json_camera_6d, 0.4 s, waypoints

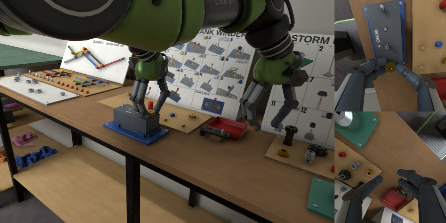R 213 21 496, -5 93 37, -99 2 -16, 31, tips 0 -25 145, 12 23 146, -12 23 146. L -44 -3 613, -5 93 37, 74 -21 64, 19, tips 0 20 144, 12 -16 145, -12 -17 145. Base. Camera 302, 5 -93 -37
{"right": {"position": [0.213, 0.021, 0.496], "rotation": [0.154, 0.377, -0.913, -0.987, 0.015, -0.160], "gripper": 0.031, "thumb": [0.000, -0.025, 0.145], "index": [0.012, 0.023, 0.146], "middle": [-0.012, 0.023, 0.146]}, "left": {"position": [-0.044, -0.003, 0.613], "rotation": [-0.669, -0.305, 0.678, 0.742, -0.209, 0.637], "gripper": 0.019, "thumb": [0.000, 0.020, 0.144], "index": [0.012, -0.016, 0.145], "middle": [-0.012, -0.017, 0.145]}, "base": [0.000, 0.000, 0.000]}

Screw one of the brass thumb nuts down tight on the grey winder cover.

{"right": {"position": [0.214, 0.021, 0.496], "rotation": [0.154, 0.377, -0.913, -0.987, 0.015, -0.160], "gripper": 0.031, "thumb": [0.000, -0.025, 0.145], "index": [0.012, 0.023, 0.146], "middle": [-0.012, 0.023, 0.146]}, "left": {"position": [-0.045, -0.003, 0.615], "rotation": [-0.979, 0.025, -0.204, -0.199, -0.370, 0.907], "gripper": 0.016, "thumb": [0.000, 0.017, 0.143], "index": [0.012, -0.016, 0.145], "middle": [-0.012, -0.017, 0.145]}, "base": [0.000, 0.000, 0.000]}
